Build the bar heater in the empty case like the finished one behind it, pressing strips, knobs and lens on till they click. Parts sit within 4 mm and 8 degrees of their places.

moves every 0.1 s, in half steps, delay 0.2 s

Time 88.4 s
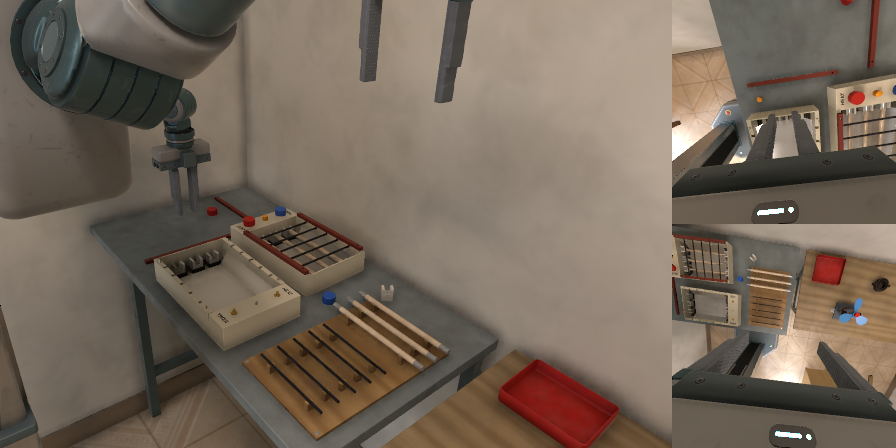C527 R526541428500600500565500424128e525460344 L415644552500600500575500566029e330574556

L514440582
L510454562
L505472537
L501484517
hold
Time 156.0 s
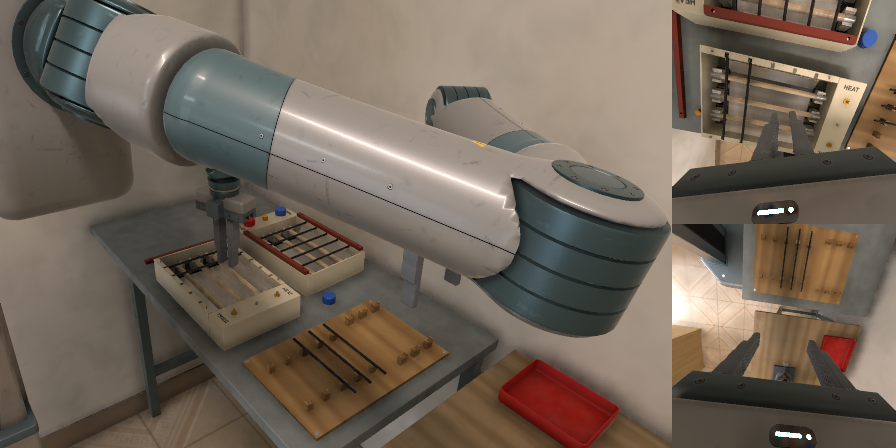C527 R543612412500600500576500565088e542544327 L451661502499600500591501459021e403564565

L589500403500452500500
L590498405500452500500
L590498405502452499500
L590498405500450497500e590536417
L590498405500450497503
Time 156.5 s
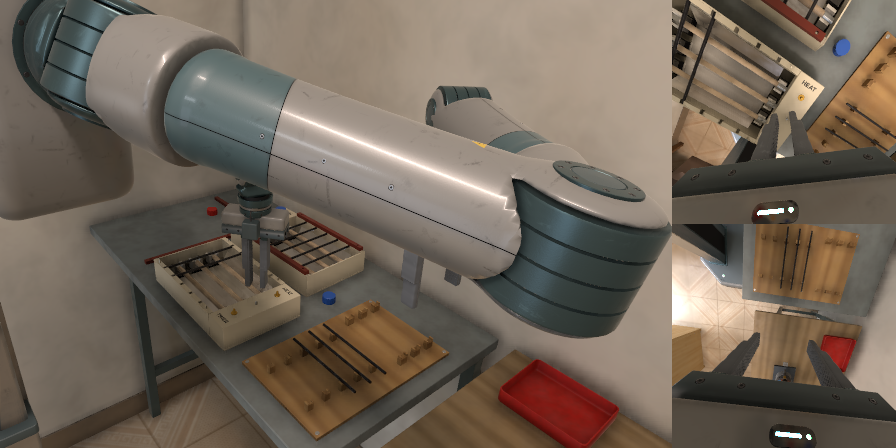C527 R543612412500600500576500565088e542544327 L472661479499600500600501497021e424575549

L590498405500450497500
L587500407499450498500
L583502413499450498500
L574506420499452498500
L568510428500452497500
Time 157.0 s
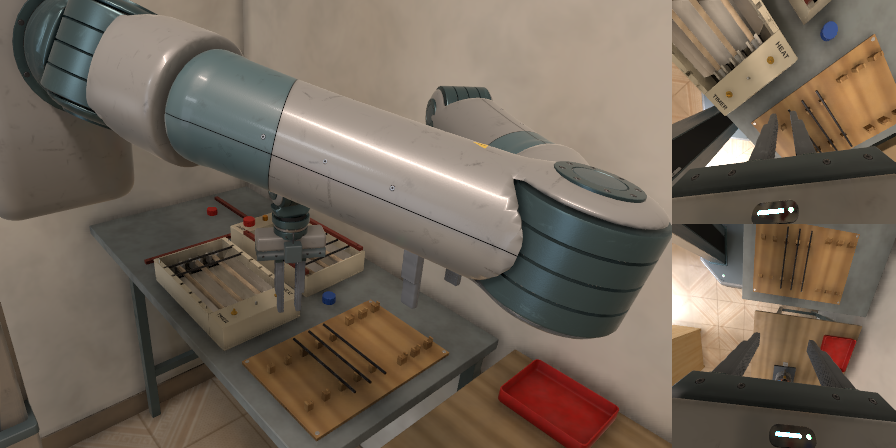C527 R543612412500600500576500565088e542544327 L489662461499600500595501530024e441582530

L558522436500454497500
L554536442500456497500
L543544454502464499500
L527546470502472499500
L513534484500482497500
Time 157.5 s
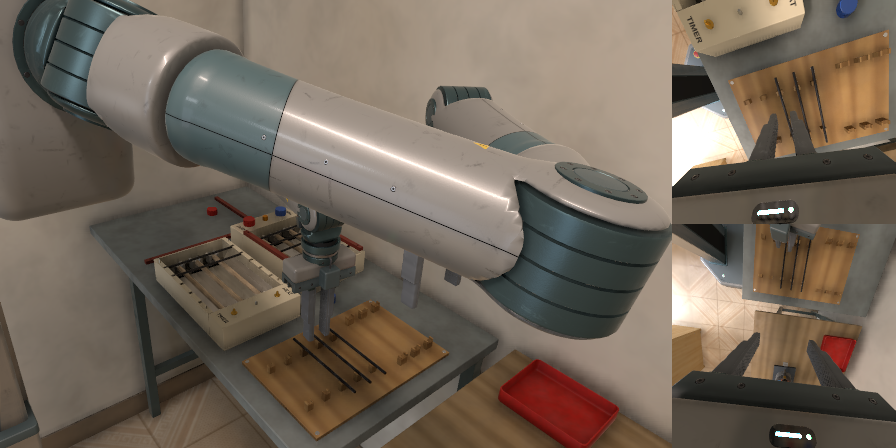C527 R543612412500600500576500565088e542544327 L503668447499600500579500561024e448588513

L503520495
hold
hold
L497498500500500500500
hold
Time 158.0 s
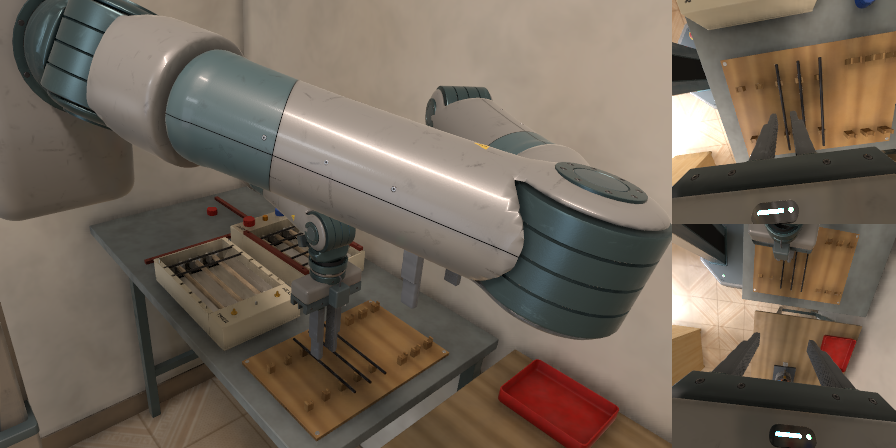C527 R543612412500600500576500565088e542544328 L504672446500600500576500565024e448590509

L497500500
L497510500
L496524501
L496534501
L498538501
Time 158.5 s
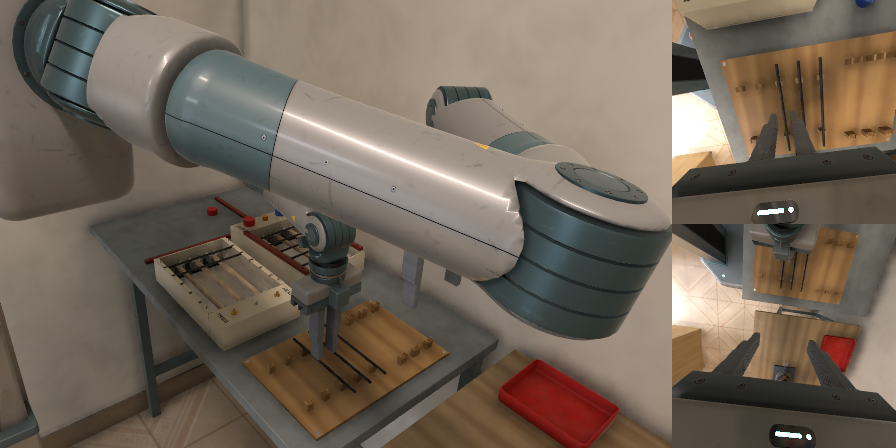C527 R543612412500600500576500565088e542544327 L504674446500600500576500565024e448591508

L498534501
L497530500
L497518500
hold
hold
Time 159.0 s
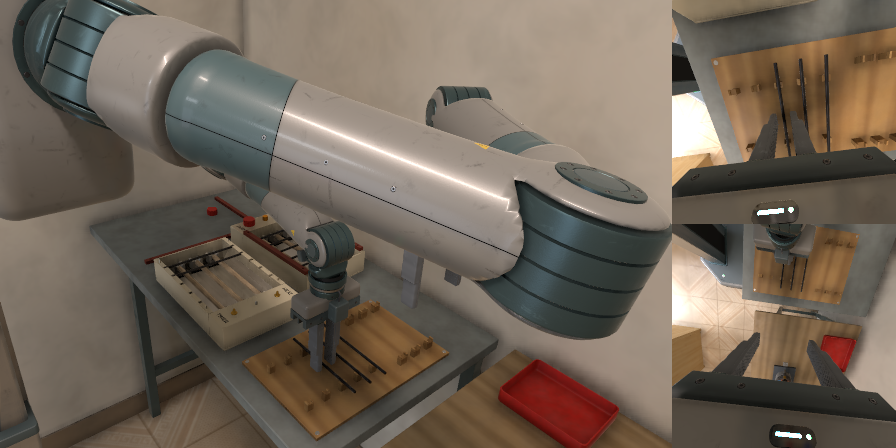C527 R543612412500600500576500565088e542544327 L504681446500600500576500565024e447594506

L497500500500500500476
hold
L497498500
hold
L497496500
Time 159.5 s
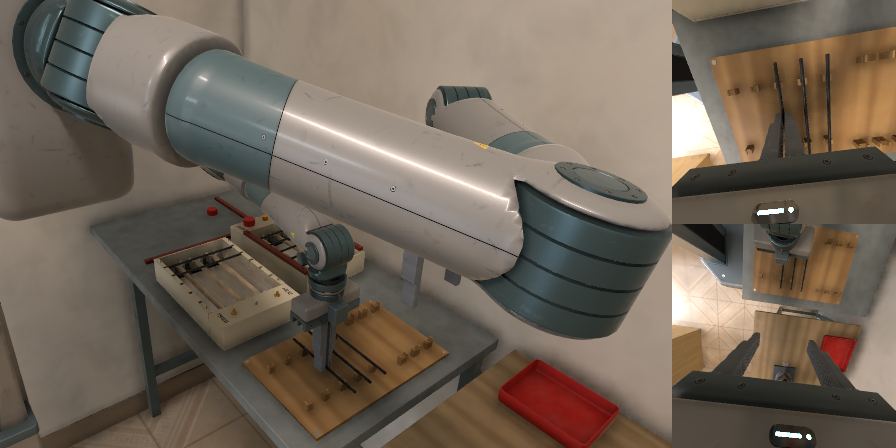C527 R543612412500600500576500565088e542544327 L504681446500600500576500565005e447594506

L498480501
L497458503500502500500
L491432508499514498500
L482418515500528500500
L467418530500538500500
L455430543501544502500
L445450553501548502500
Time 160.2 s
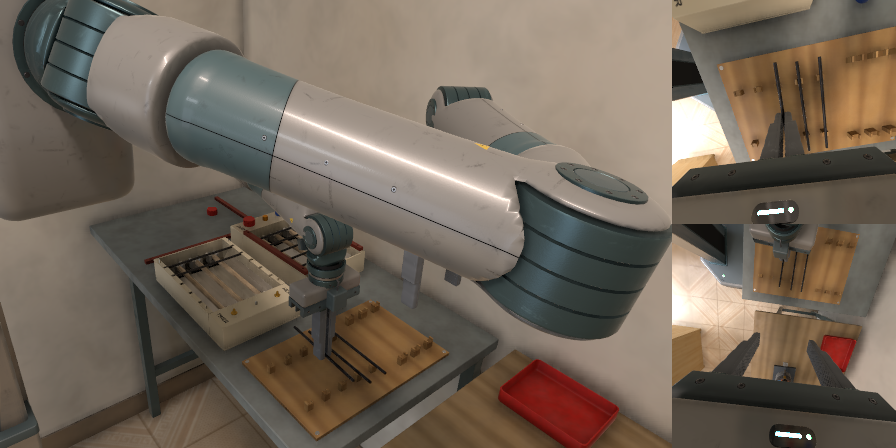C527 R543612412500600500576500565088e542544327 L503670447501600500582500558005e448588513

L439466561501550502500
L430480569501550502500
L424486574498548501500
L417492582500548500500
L413496586501548502500
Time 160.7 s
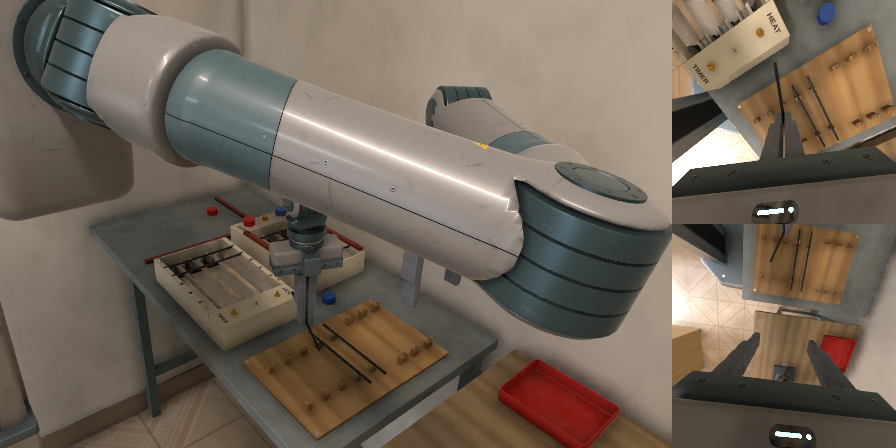C527 R543612412500600500576500565088e542544327 L491662459501600501596499526005e442580530

L412498588501550502500
L409498588501550502500
L411498587501550502500
L409498588501548502500
L409498588501548502500
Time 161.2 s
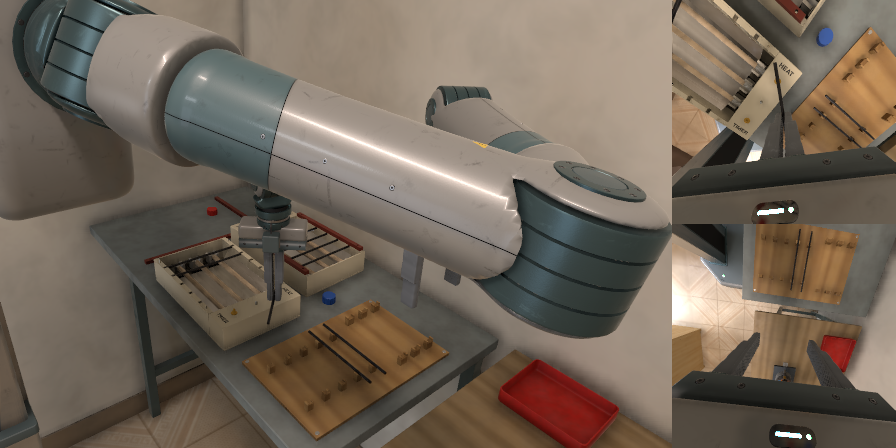C527 R543612412500600500576500565088e542544327 L472661479501600501599499487005e427573548

L411498590500548500500
L411500587500548500500
L414500584500550500500
L420504576501550502500
L428506573501548502500
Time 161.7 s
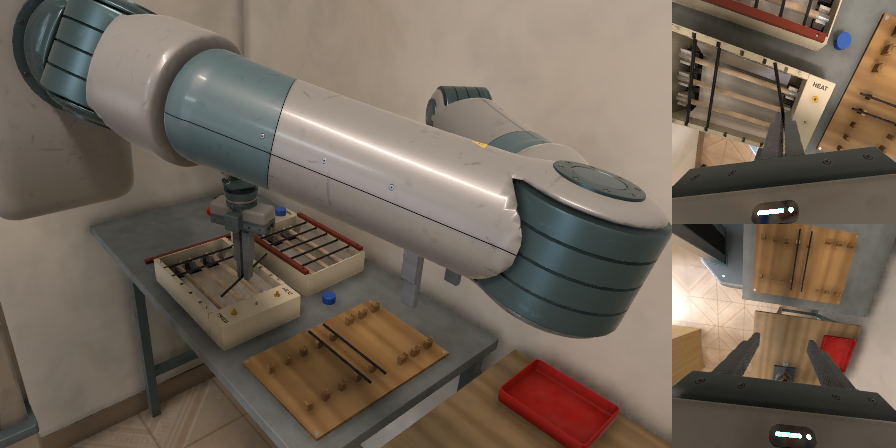C527 R543612412500600500576500565088e542544327 L456661496502600501590499456005e408564563

L436516564501544502500
L444526557501540502500
L458534540501532502500
L474534525501522502500
L488524510
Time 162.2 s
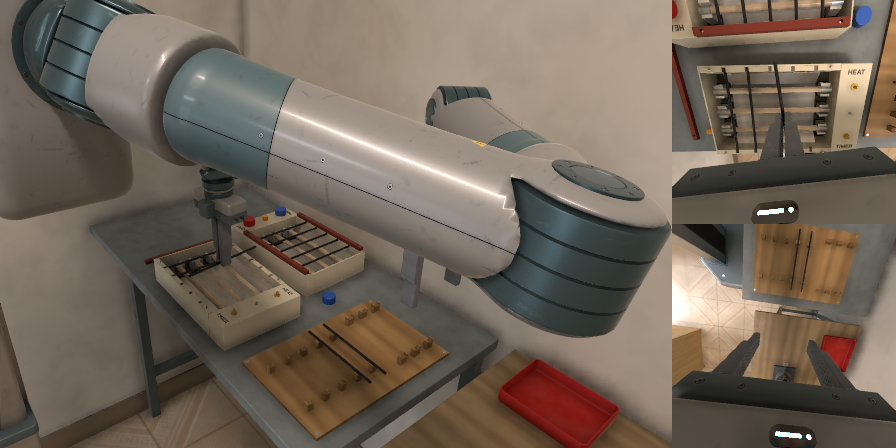C527 R543612412500600500576500565088e542544327 L442664511501600501571500429005e393558569

L494512502
hold
hold
L497498500500500497500
hold
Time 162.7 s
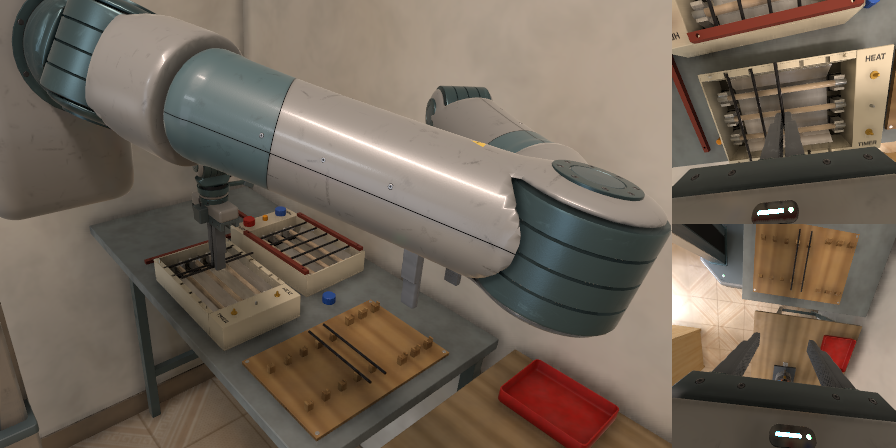C527 R543612412500600500576500565088e542544327 L440668513501600501566501425005e393559569

hold
hold
L497508500
L497518500
L497520500
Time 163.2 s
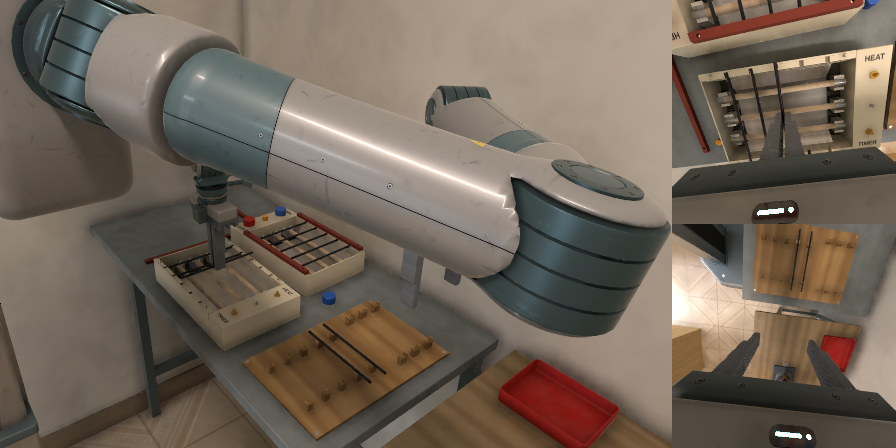C527 R543612412500600500576500565088e542544327 L440669513502600501566500424005e392560569

L497516500
L495510497
L493506495
L493504495498500501500
L495504497
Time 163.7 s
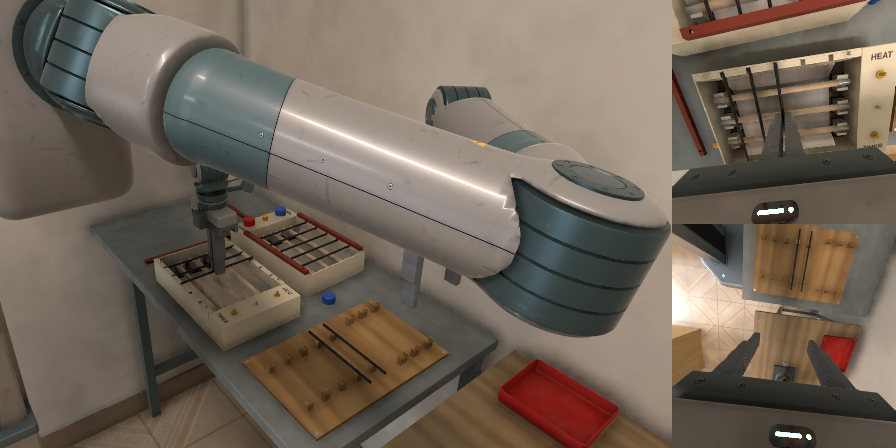C527 R543612412500600500576500565088e542544327 L440672512501600501566500424005e392562568

L497506500498500501500
L498508501498500501500
hold
L498504501
hold
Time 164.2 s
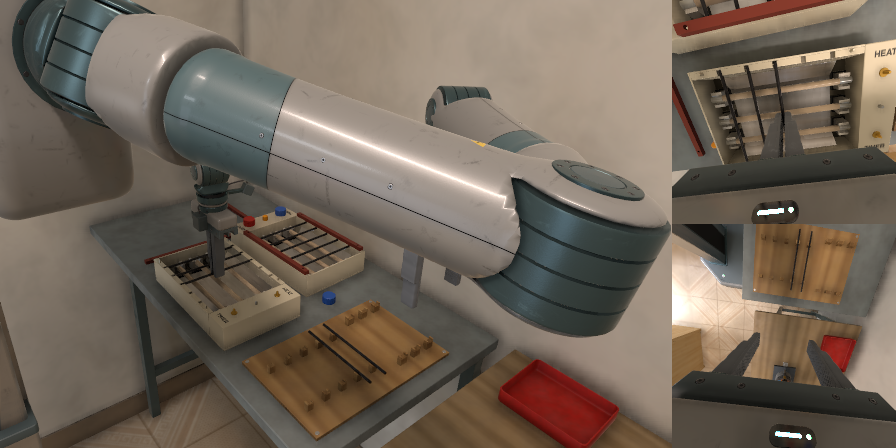C527 R543612412500600500576500565088e542544327 L439674512500600500565500424005e392562568

hold
L497500500500500500513
hold
hold
hold
L499494498
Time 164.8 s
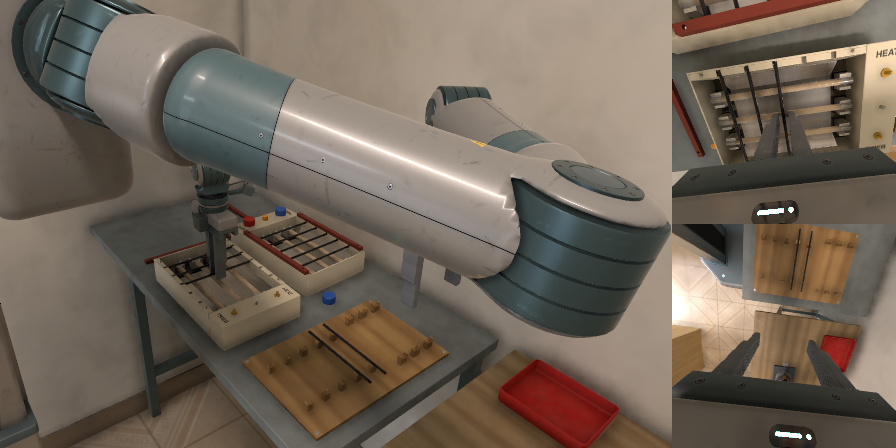C527 R543612412500600500576500565088e542544327 L439674512500600500565500424018e392562568

L499480498
L502460499500498500500e506472508
L515442487500488500500
L532434473500476500500
L546446459500464500500
L556464451500456500503
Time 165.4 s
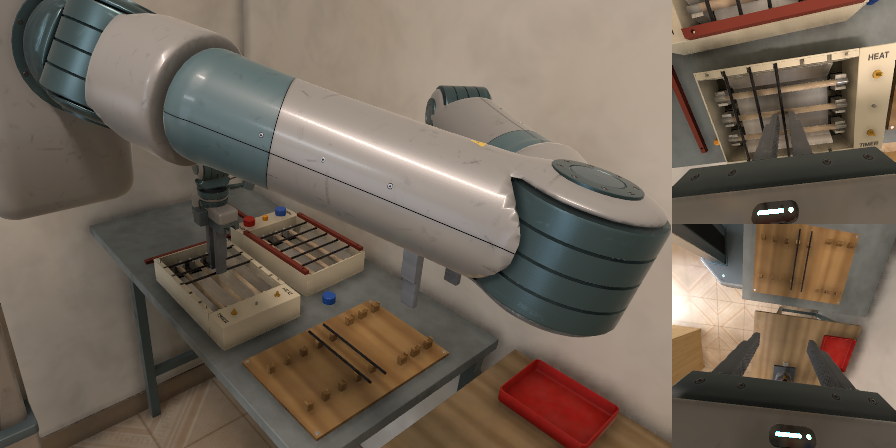C527 R543612412500600500576500565088e542544327 L441667511500600500568500427018e394558569

L566482442500452500500
L576490435500450500500
L585494430500450500500e591536453
L586498426500450500500
L591498425499452498500
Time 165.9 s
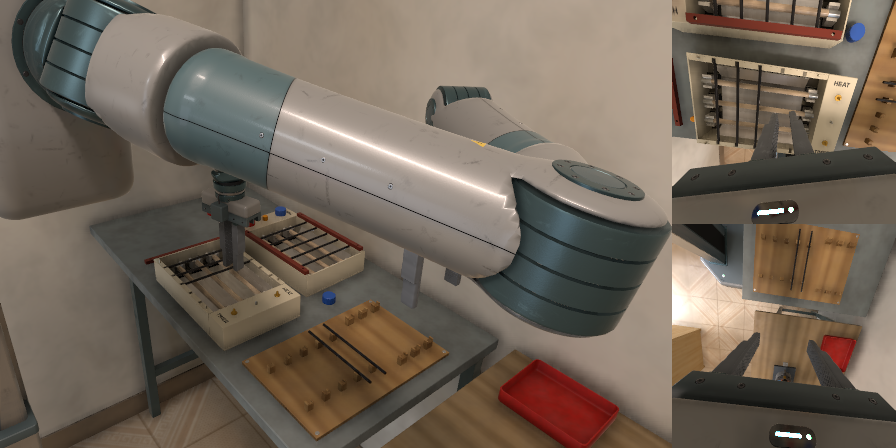C527 R543612412500600500576500565088e542544327 L454661500500600500588500452021e409564562

L591498422499452498500
L591498422499452498500
L592498423502450499500
L589498423502450499500
L592498423500450497503
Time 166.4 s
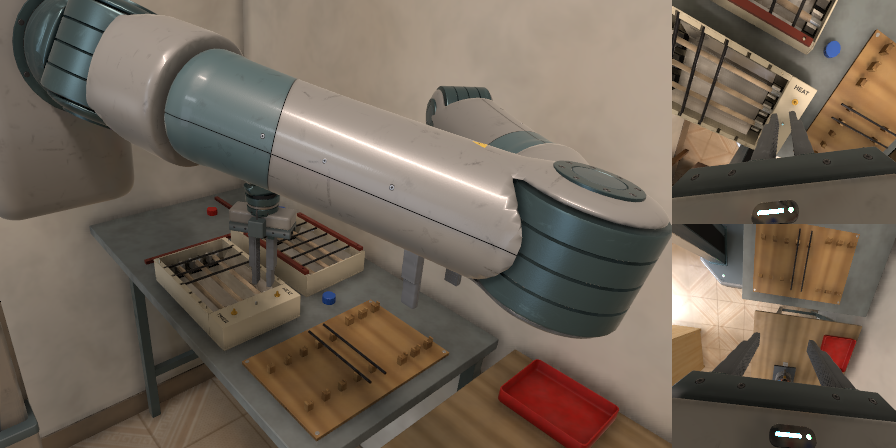C527 R543612412500600500576500565088e542544327 L476661482499600500599501490021e427572548

L591498425499452498500
L591498425499452498500
L585500430500452497500
L577504433500450497500
L568510441500450497500
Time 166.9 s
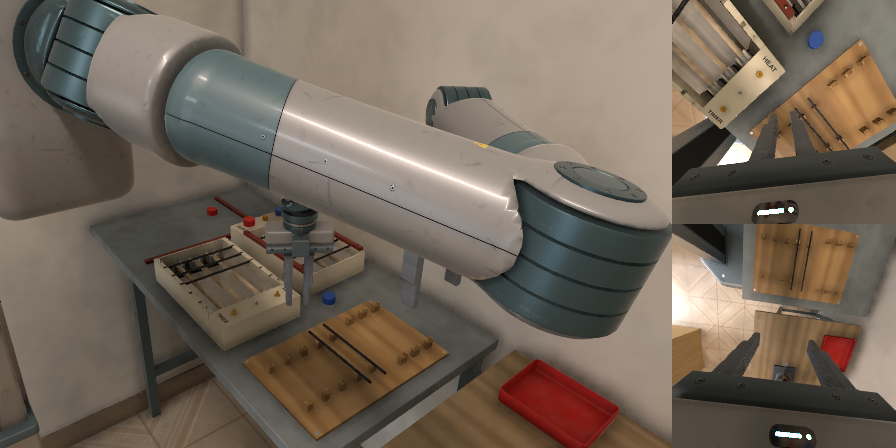C527 R543612412500600500576500565088e542544327 L493661468499600500598501522024e442578531

L560516447502452499500
L556530451500456497500
L552542457500460497500
L536546468499468498500
L522540482499476498500
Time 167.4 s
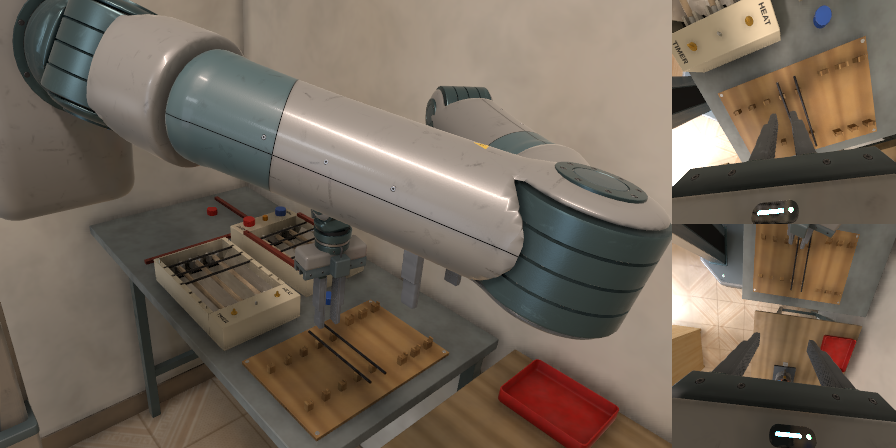C527 R543612412500600500576500565088e542544327 L509666455499600500582500557024e450584515

L508524494
L500510500500494497500
hold
hold
hold
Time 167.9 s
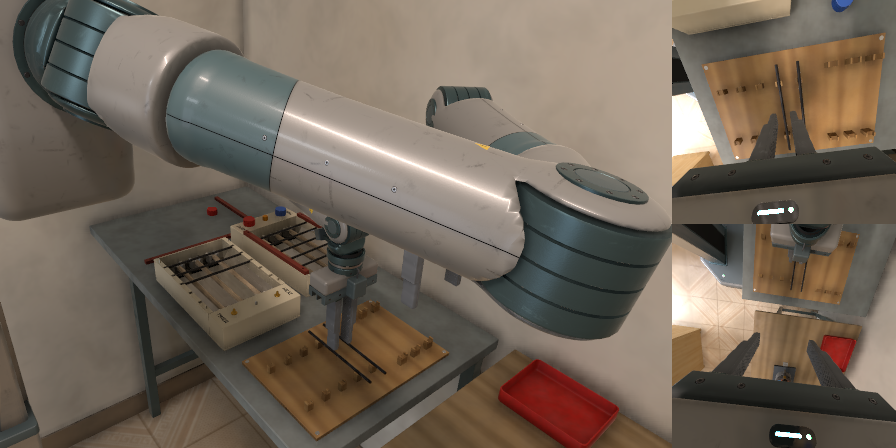C527 R543612412500600500576500565088e542544328 L512672453500600500576500565024e451587510

L497512500
L497526500
L496536501
L496538501500498500500
L497534500
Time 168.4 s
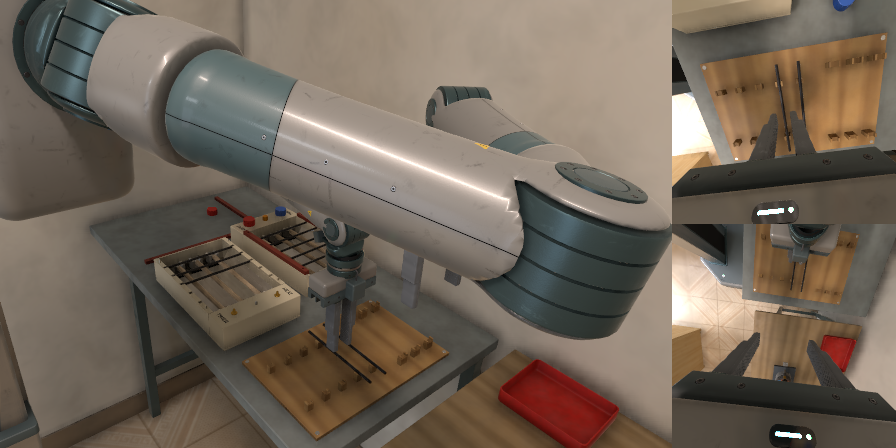C527 R543612412500600500576500565088e542544327 L511675453500600500576500565024e450588509

L497530500
L497518500
hold
hold
L497498500500500500476
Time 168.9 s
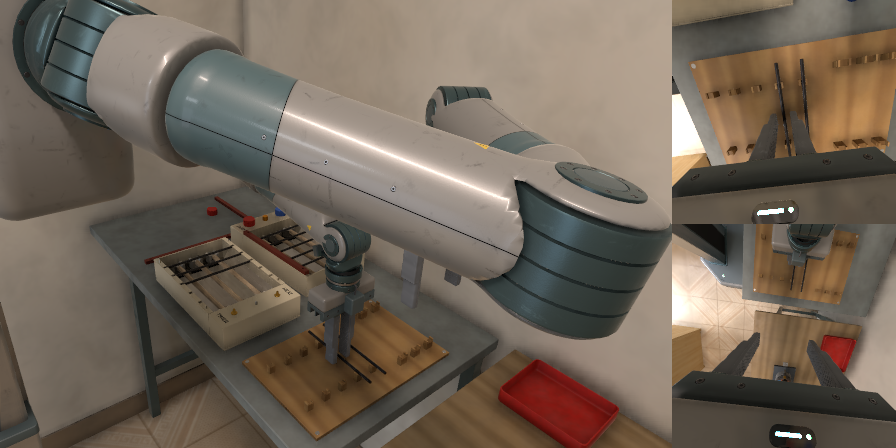C527 R543612412500600500576500565088e542544327 L511681452500600500575500566024e449591507

L497498500
hold
hold
L498496501
L498480501
L497460503500502500500
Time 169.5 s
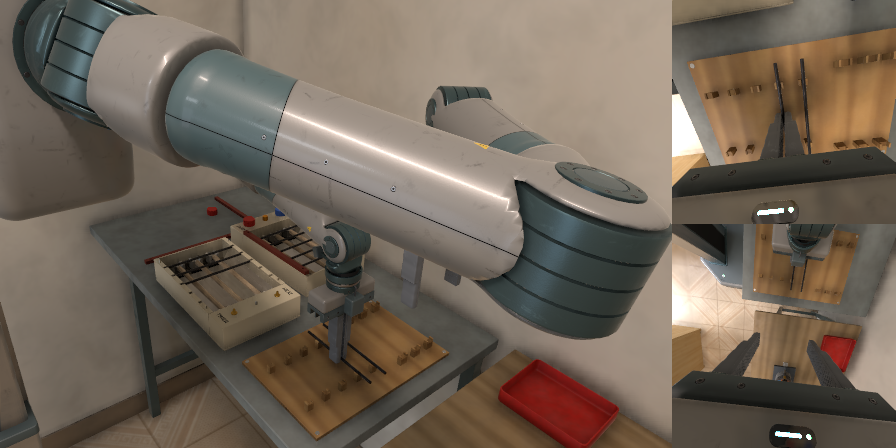C527 R543612412500600500576500565088e542544327 L511681452500600500575500566005e449591506

L491434505500514500500
L483422511500528500500
L469422523500540500500
L454432533500546500500
L444448542501548502500
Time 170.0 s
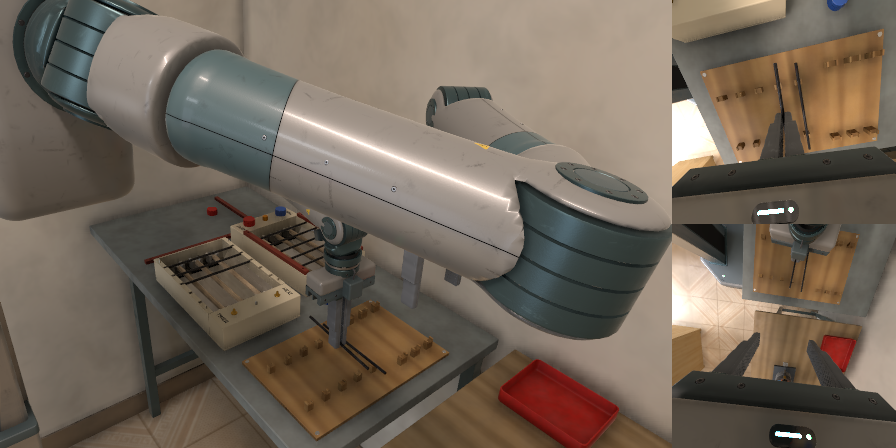C527 R543612412500600500576500565088e542544327 L510669454500600500583500556005e450584513

L437462547501550502500
L433476551501550502500
L427484556500550500500
L421492561500548500500
L414496566501548502500
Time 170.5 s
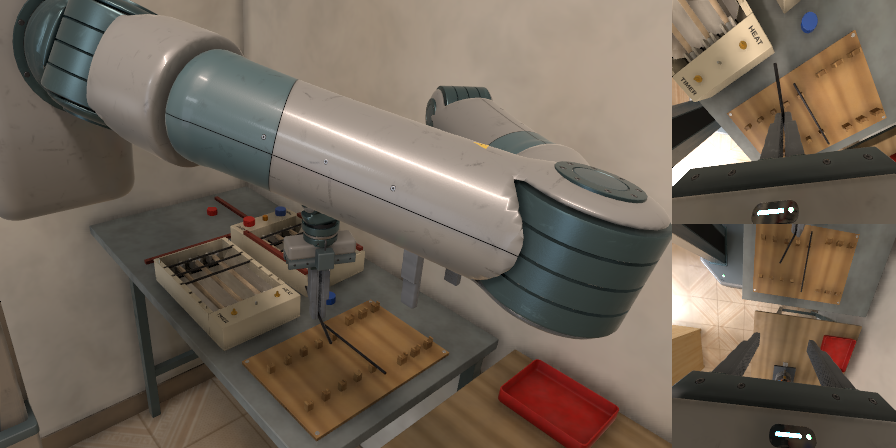C527 R543612412500600500576500565088e542544327 L497662464501600501597499523005e444578529

L410498570501548502500
L410498570501550502500
L410498570500550503500
L407498570500550503500
L407498570501548502500
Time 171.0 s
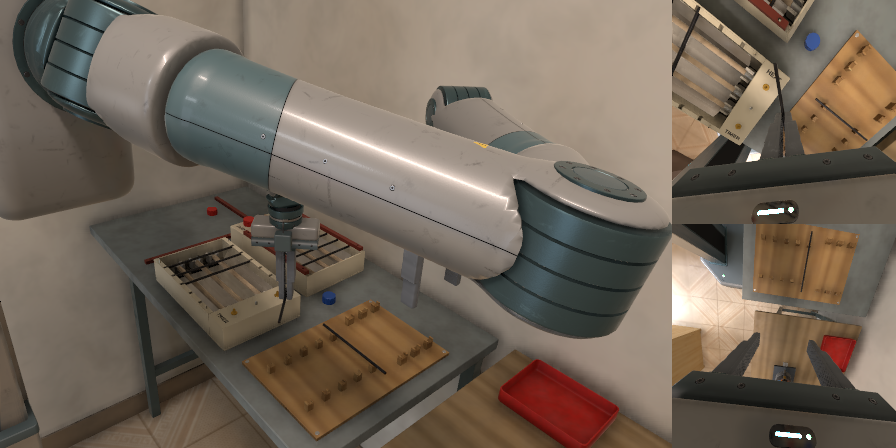C527 R543612412500600500576500565088e542544327 L480661478501600501599499487005e432572545

L408498568500548500500
L411500568500548500500
L414500566500548500500
L421504561501548502500
L428508554501548502500
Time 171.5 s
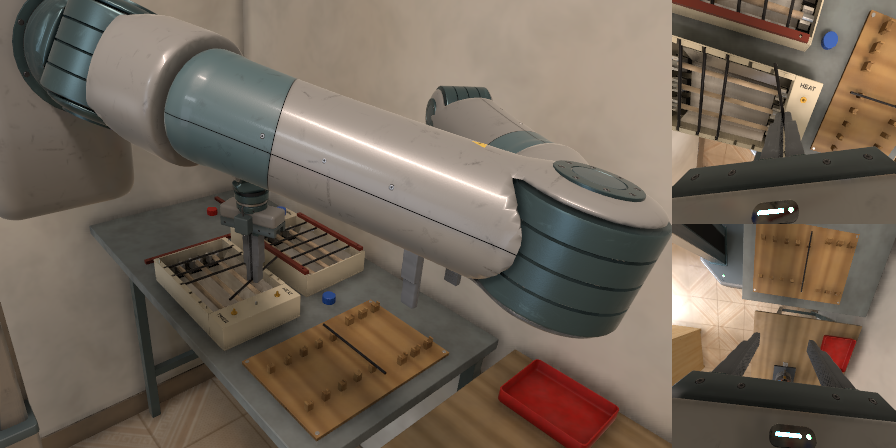C527 R543612412500600500576500565088e542544327 L461661493501600500588499453005e415565559

L434516549501546502500
L441526544501542502500e452482524
L456532534500532500500e467490514
L473532520500522500500
L486524509
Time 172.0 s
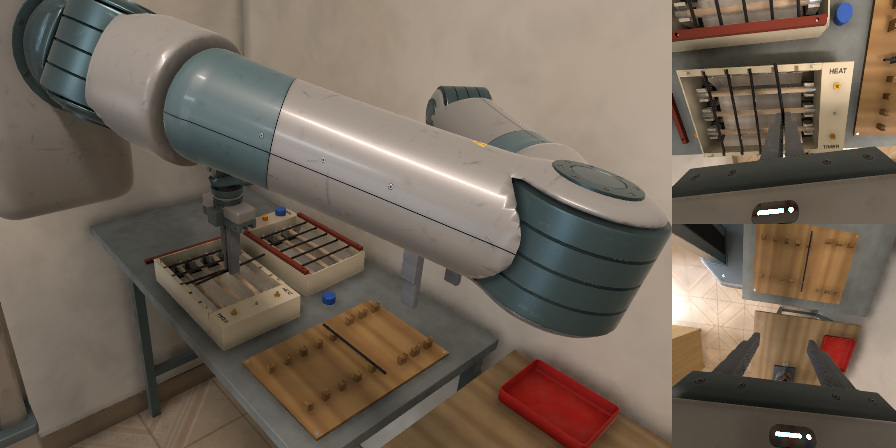C527 R543612412500600500576500565088e542544327 L448665503501600501569500428005e404561565

L494512502
hold
L499498498502500499500
hold
hold
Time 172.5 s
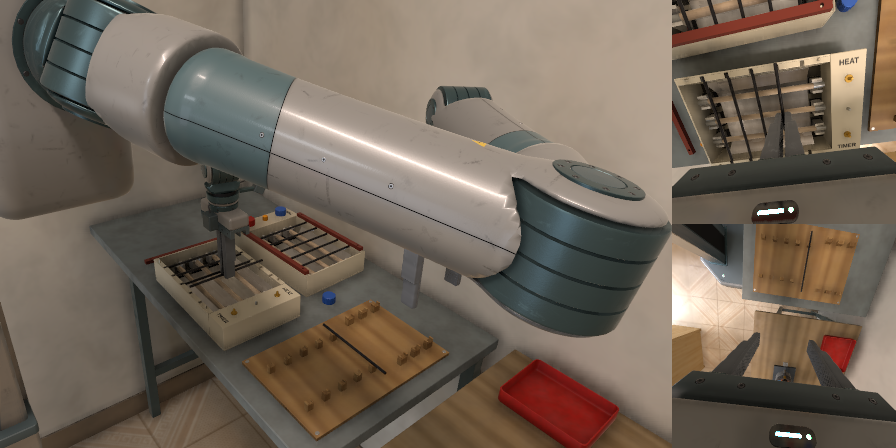C527 R543612412500600500576500565088e542544327 L447669505501600501565500424005e403561565

hold
R497498500 L499508498
L500518500
L500520500
L497516500
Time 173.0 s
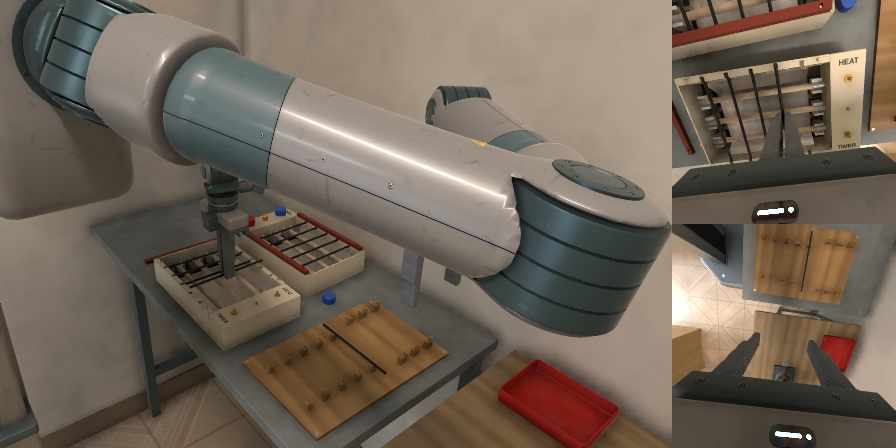C527 R543612412500600500576500565088e542544327 L447670504501600501565500424005e404562565

L495510497
L493506495
L493504495
L496506498498500501500
L497508500
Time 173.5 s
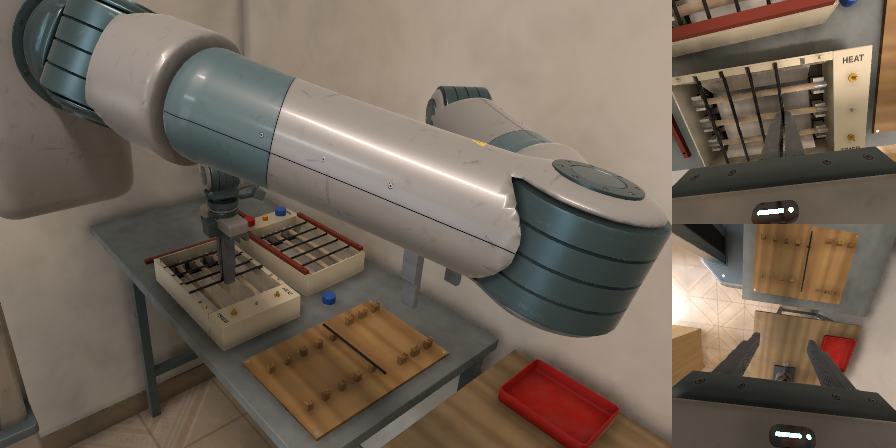C527 R543612412500600500576500565088e542544327 L447672504501600501565500424005e404564564

L500508500
L500506500497500500500
hold
hold
L500500500500500500500
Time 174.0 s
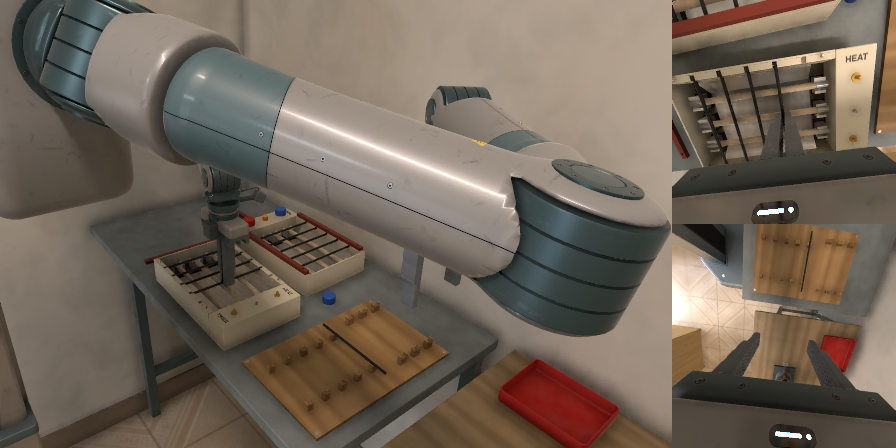C527 R543612412500600500576500565088e542544327 L447674504500600500565500424005e403565564

hold
hold
hold
L500500500500500500513
hold
hold
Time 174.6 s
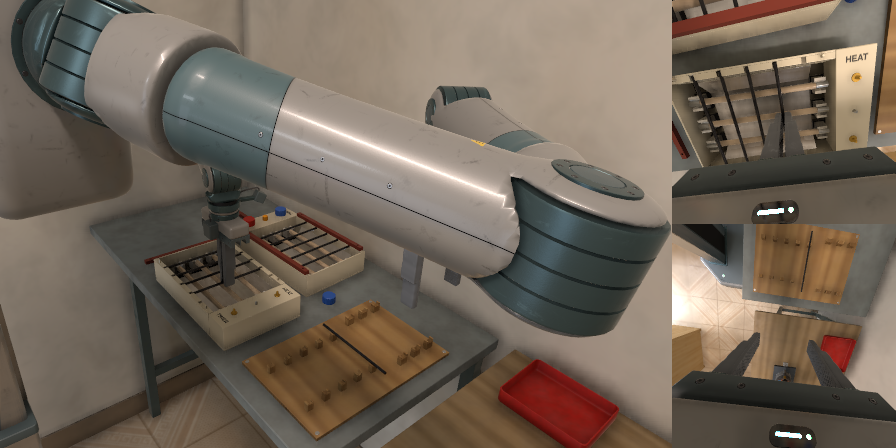C527 R543612412500600500576500565088e542544327 L447674504500600500565500424005e404565564

hold
L497488500
L496470501
L506450495499494498500
L524436485500482500500
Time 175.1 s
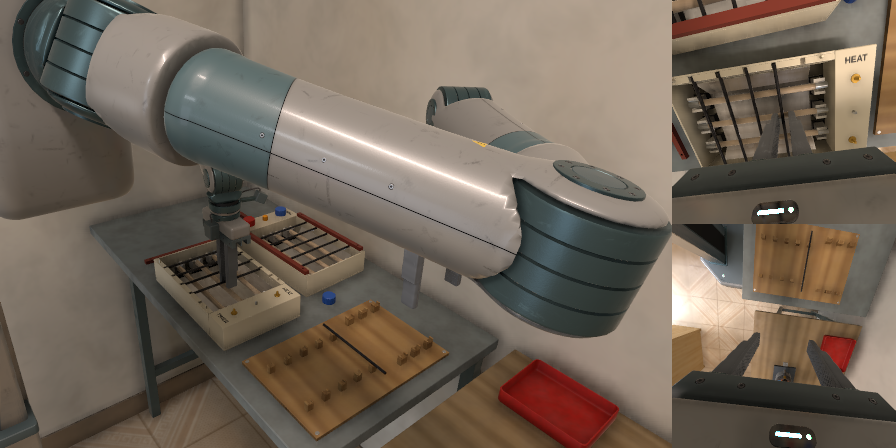C527 R543612412500600500576500565088e542544327 L447673504500600500565500424018e404564564

L541438471500468500500
L552454465500458500500
L560474460500454500503
L569488455500452500500e563520466
L577492452500452500500
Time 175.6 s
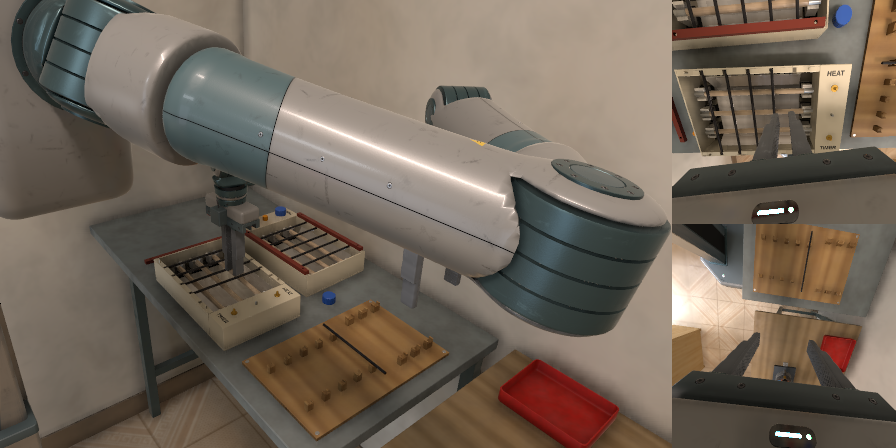C527 R543612412500600500576500565088e542544327 L454662500500600500578500437018e410562563

L583496447500450500500
L588498443500450500500
L592498442499450498500
L594498440500452497500
L592498442500452497500
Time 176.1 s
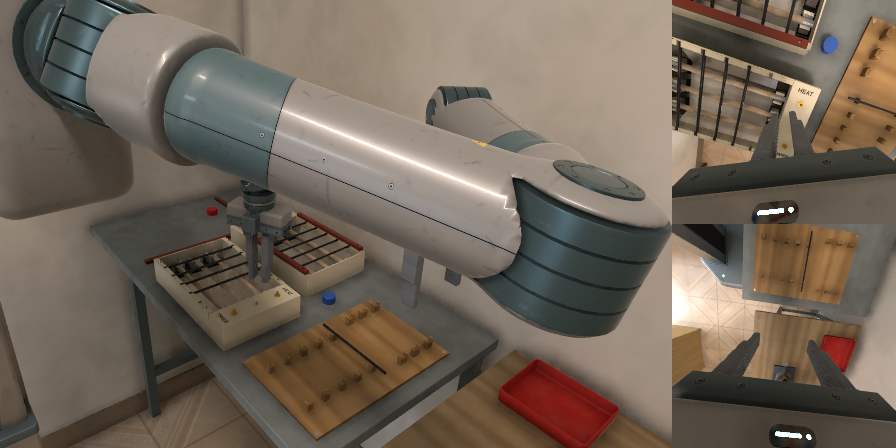C527 R543612412500600500576500565088e542544327 L471661489499600500595501469021e425568552

L592498442502452499500
L592498442502450499500
L592498442500450497503
L590498443500450497500
L586500447499452498500
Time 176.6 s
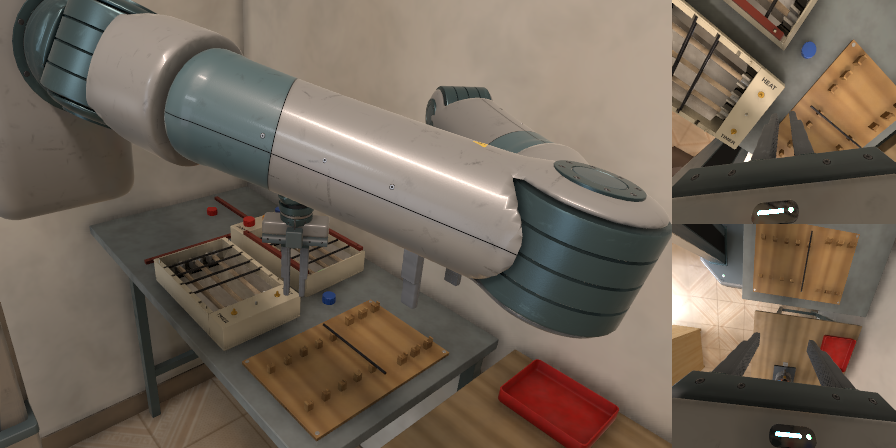C527 R543612412500600500576500565088e542544327 L493661475499600500600501508024e440573537

L580504449499452498500
L572508456500452497500
L563512460500452497500
L556522464502454499500
L554536465502456499500
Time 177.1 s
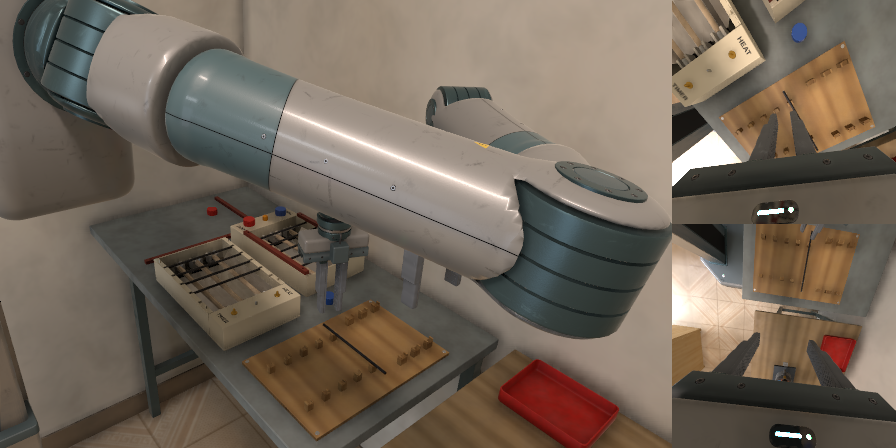C527 R543612412500600500576500565088e542544327 L509662466499600500592501539024e450577522

L545544470502462499500
L529544479500470497500
L514530491500482497500
L502516499
hold
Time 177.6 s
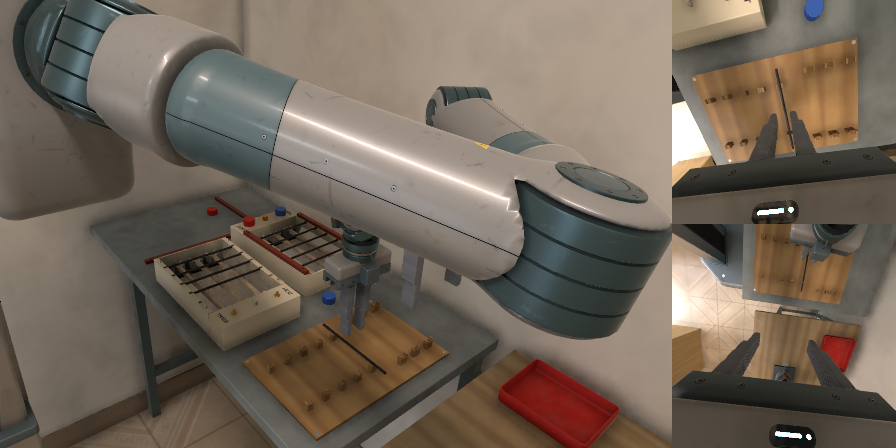C527 R543612412500600500576500565088e542544327 L519671459499600500577501564024e454582509

L497500500
hold
hold
L497512500
L497524500
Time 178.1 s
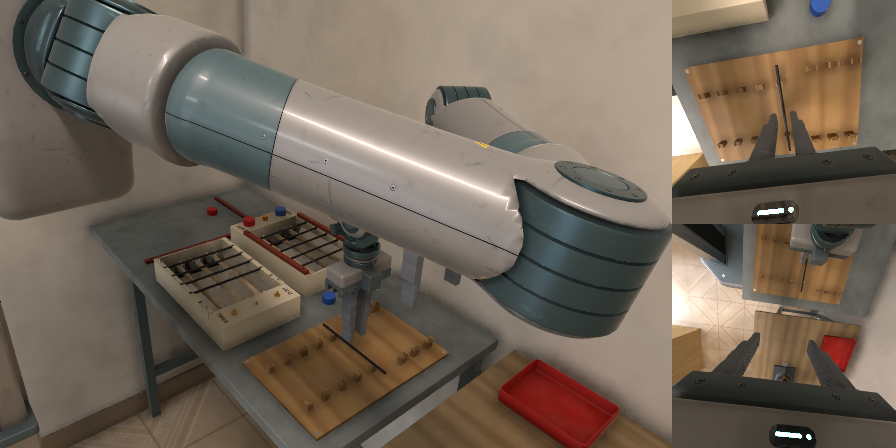C527 R543612412500600500576500565088e542544327 L519672459500600500576500565024e454583509

L496536501
L497538500
L497536500
L498528501
L497518500
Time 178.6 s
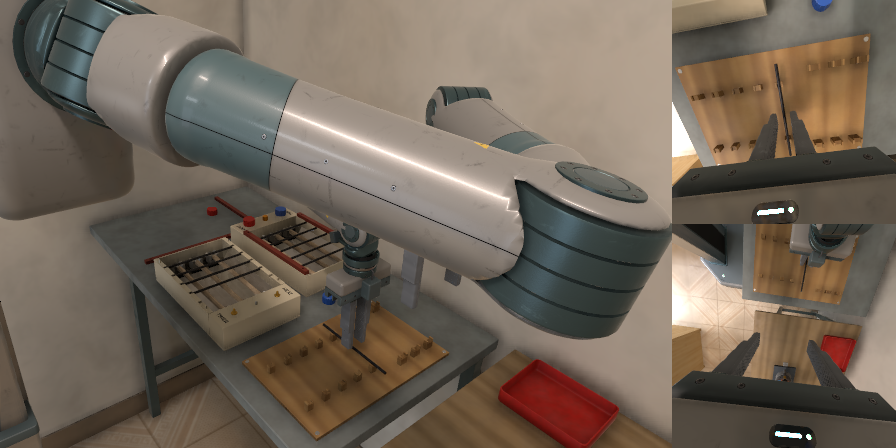C527 R543612412500600500576500565088e542544327 L519678459500600500576500565024e453586506

hold
hold
L497498500499498498476
hold
hold
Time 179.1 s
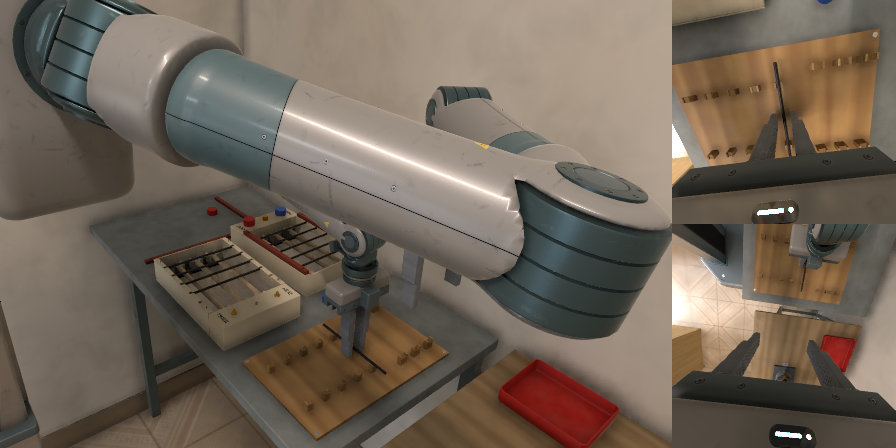C527 R543612412500600500576500565088e542544327 L519681459500600500576500565019e453587505

L498498501500500500500
L497494500
L497478500
L496458501500498500500
L491438505500486500500
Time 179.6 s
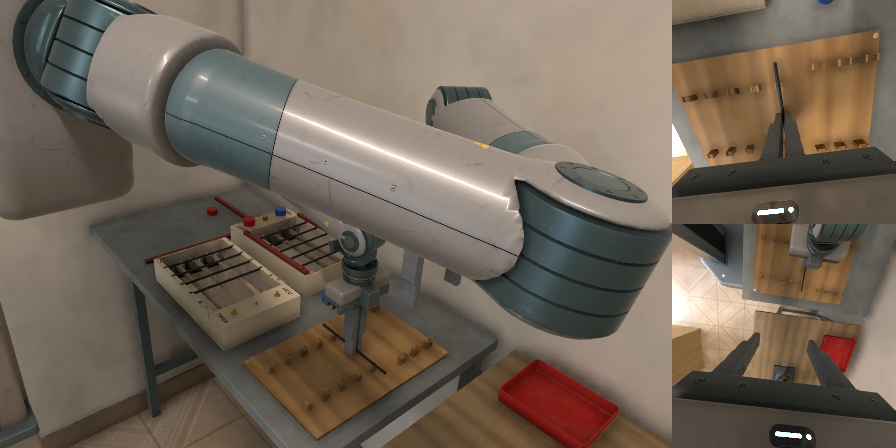C527 R543612412500600500576500565088e542544327 L519681459500600500576500565005e453587506

L484424508500472500500
L469424516500462500500
L454432523500456500500
L445450530500452500500
L439464533500450503500
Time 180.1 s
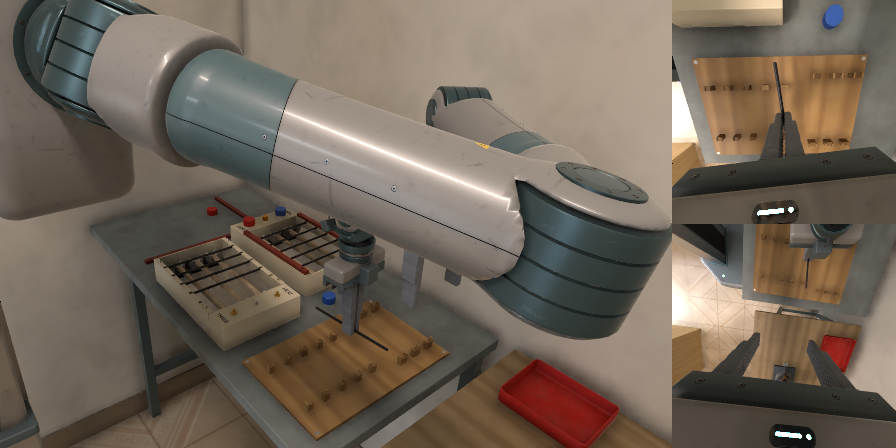C527 R543612412500600500576500565088e542544327 L515667461501600500562500579005e451582515

L433476535500450503500
L428482536500452503500
L421488542501452502500
L415492545500450500500
L409498547498450501500
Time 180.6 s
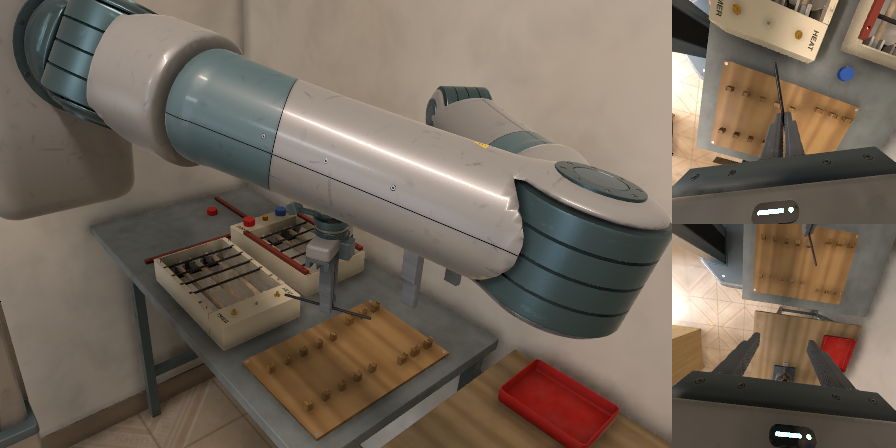C527 R543612412500600500576500565088e542544327 L500661470500600500527500596005e440585527

L406498550498450501500
L406498550500452503500
L406498550501452502500
L406500550501452502500
L406500550500450503500
